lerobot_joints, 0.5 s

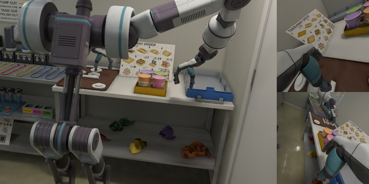R joints 27 118 -42 117 -18 30 87, 446 -517 942, -1 0 -100, 58 81 0, 82, tips 21 7 153, 30 109 155, 6 109 155. L joints 97 41 -84 94 72 -48 7, 793 73 889, 1 -1 -100, -68 73 -1, 102, tips 21 3 153, 30 -120 154, 6 -119 154. Torso joints 466. Base. Camera -1120 -403 1452, 93 10 -35, 13 -99 6
{"right_j1.pos": 26.9, "right_j2.pos": 118.0, "right_j3.pos": -42.3, "right_j4.pos": 117.2, "right_j5.pos": -18.1, "right_j6.pos": 29.7, "right_j7.pos": 87.0, "right_grip.pos": 69, "right_thumb_x.pos": 20.9, "right_thumb_y.pos": 6.5, "right_thumb_z.pos": 153.0, "right_index_x.pos": 29.6, "right_index_y.pos": 109.3, "right_index_z.pos": 154.8, "right_middle_x.pos": 5.7, "right_middle_y.pos": 109.0, "right_middle_z.pos": 154.6, "left_j1.pos": 96.5, "left_j2.pos": 41.2, "left_j3.pos": -83.8, "left_j4.pos": 93.6, "left_j5.pos": 71.5, "left_j6.pos": -47.7, "left_j7.pos": 7.4, "left_grip.pos": 86, "left_thumb_x.pos": 21.2, "left_thumb_y.pos": 3.2, "left_thumb_z.pos": 153.0, "left_index_x.pos": 29.9, "left_index_y.pos": -119.7, "left_index_z.pos": 154.4, "left_middle_x.pos": 5.6, "left_middle_y.pos": -119.1, "left_middle_z.pos": 154.5, "t1.pos": 466.3, "forward.pos": 0.0, "left.pos": 0.0, "turn_left.pos": 0.0}

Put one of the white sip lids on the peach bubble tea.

{"right_j1.pos": 27.0, "right_j2.pos": 118.0, "right_j3.pos": -42.3, "right_j4.pos": 117.2, "right_j5.pos": -18.0, "right_j6.pos": 29.8, "right_j7.pos": 87.0, "right_grip.pos": 69, "right_thumb_x.pos": 21.0, "right_thumb_y.pos": 6.3, "right_thumb_z.pos": 153.0, "right_index_x.pos": 29.6, "right_index_y.pos": 108.9, "right_index_z.pos": 154.8, "right_middle_x.pos": 5.7, "right_middle_y.pos": 108.6, "right_middle_z.pos": 154.6, "left_j1.pos": 95.7, "left_j2.pos": 43.4, "left_j3.pos": -83.1, "left_j4.pos": 84.1, "left_j5.pos": 80.7, "left_j6.pos": -45.0, "left_j7.pos": -6.5, "left_grip.pos": 86, "left_thumb_x.pos": 21.3, "left_thumb_y.pos": 3.2, "left_thumb_z.pos": 153.1, "left_index_x.pos": 29.9, "left_index_y.pos": -119.6, "left_index_z.pos": 154.4, "left_middle_x.pos": 5.6, "left_middle_y.pos": -119.1, "left_middle_z.pos": 154.6, "t1.pos": 466.1, "forward.pos": 0.0, "left.pos": 0.0, "turn_left.pos": 0.0}
